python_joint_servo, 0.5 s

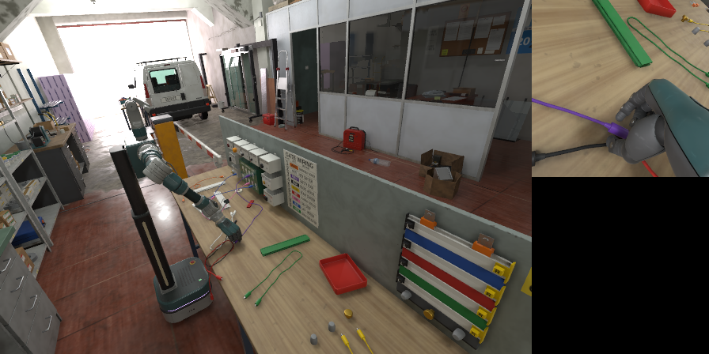R joints 16 99 -71 96 21 -28 129, 323 -615 878, 12 7 -99, 45 -89 -1, 13, tips 15 27 124, 15 66 126, 7 43 74, -10 40 66, -21 40 59. Torso joints 800. Base. Camera 1 -1700 1763, 40 81 -44, 86 -49 -11
arm.servo_j([0.282, 1.723, -1.246, 1.674, 0.369, -0.492, 2.245])
arm.gripper.move(0.013)
arm.move_thumb(0.015, 0.027, 0.124)
arm.move_index(0.015, 0.066, 0.126)
arm.move_middle(0.007, 0.043, 0.074)
arm.move_ring(-0.010, 0.040, 0.066)
arm.move_little(-0.021, 0.040, 0.059)
torso.move(0.800)
base.move(0.000, 0.000, 0.000)

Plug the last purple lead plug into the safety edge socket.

arm.servo_j([0.282, 1.717, -1.248, 1.669, 0.364, -0.494, 2.250])
arm.gripper.move(0.010)
arm.move_thumb(0.015, 0.028, 0.124)
arm.move_index(0.015, 0.062, 0.126)
arm.move_middle(0.006, 0.043, 0.074)
